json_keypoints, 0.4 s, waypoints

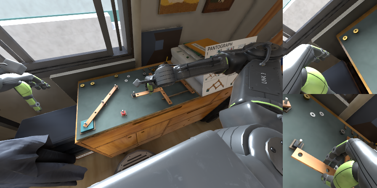R 413 -202 77, 0 -1 -100, 99 -11 0, 16, tips 15 29 124, 24 60 125, 6 61 125, -10 40 59, -20 39 54. L 440 251 206, 0 0 -100, -100 0 0, 96, tips 15 12 123, 21 -106 124, 4 -106 125, -13 -107 122, -28 -104 102. Base. Head -21 51. Camera 93 -27 498, 59 -23 -78, -36 -93 0
{"right": {"points": [412.7, -201.3, 197.4, 395.2, -200.0, 77.3, 430.9, -204.1, 77.5], "thumb": [14.8, 29.3, 123.9], "index": [23.7, 59.9, 125.2], "middle": [5.7, 60.6, 124.6], "ring": [-9.6, 39.8, 59.0], "little": [-20.4, 38.5, 54.0]}, "left": {"points": [440.3, 250.8, 326.3, 382.1, 250.7, 206.4, 498.1, 250.6, 206.2], "thumb": [15.0, 12.0, 123.1], "index": [21.1, -105.6, 124.2], "middle": [4.0, -106.2, 125.3], "ring": [-12.6, -106.9, 121.5], "little": [-28.1, -104.4, 102.2]}, "base": [0.0, 0.0, 0.000], "head": [-0.372, 0.890]}

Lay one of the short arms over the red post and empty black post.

{"right": {"points": [411.2, -130.8, 199.8, 401.8, -134.9, 79.8, 421.3, -127.4, 79.9], "thumb": [18.9, 60.9, 110.2], "index": [20.9, 43.3, 118.5], "middle": [5.2, 46.0, 117.7], "ring": [-9.8, 40.1, 58.6], "little": [-19.7, 38.4, 54.0]}, "left": {"points": [440.3, 250.8, 326.3, 382.0, 250.7, 206.4, 498.0, 250.6, 206.1]}, "head": [-0.370, 0.891]}
